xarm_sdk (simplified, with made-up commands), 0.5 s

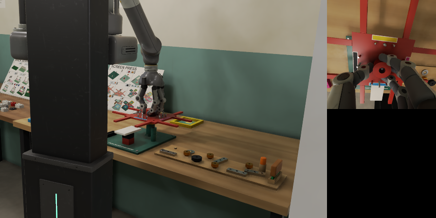R 496 -21 929, -2 -5 -100, -19 -98 6, 41, tips 0 -32 175, 30 1 177, 0 32 178, -30 8 178. Base. Camera -848 -532 1267, 92 31 -22, 33 -94 5
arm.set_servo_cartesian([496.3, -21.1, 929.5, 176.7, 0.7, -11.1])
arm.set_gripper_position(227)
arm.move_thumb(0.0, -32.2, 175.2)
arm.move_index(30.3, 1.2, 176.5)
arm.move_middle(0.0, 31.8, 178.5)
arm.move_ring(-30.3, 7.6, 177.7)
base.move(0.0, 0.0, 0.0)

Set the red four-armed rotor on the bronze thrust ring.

arm.set_servo_cartesian([496.4, -21.0, 919.4, 176.7, 0.6, -11.1])
arm.set_gripper_position(144)
arm.move_thumb(0.0, -2.8, 163.4)
arm.move_index(30.3, -4.9, 173.5)
arm.move_middle(0.0, 7.3, 170.0)
arm.move_ring(-30.3, -7.3, 170.9)
